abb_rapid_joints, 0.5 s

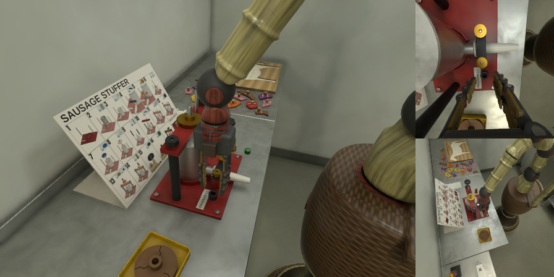R joints -28 4 40 104 0 32 -78, 431 211 75, -1 -1 -100, -96 -28 1, 44. Torso joints 261. Camera 185 618 560, 45 -68 -58, -83 -56 2
MoveAbsJ [-27.9,3.9,40.5,104.3,-0.4,31.8,-78.0], vmax, fine, tool0;
g_MoveTo 43.9;
Set_torso [260.9];

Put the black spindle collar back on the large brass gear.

MoveAbsJ [-27.8,4.2,40.9,104.2,-0.3,30.9,-78.1], vmax, fine, tool0;
